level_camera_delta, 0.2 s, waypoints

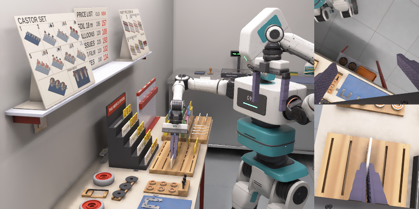R 76 743 1644, -8 93 -37, -98 0 21, 4. L 415 364 1281, 0 100 0, 45 0 -89, 128. Base. Camera 807, 0 27 96, 100 1 0

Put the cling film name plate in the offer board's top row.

R497463500501500500496 L500500501 B499500500
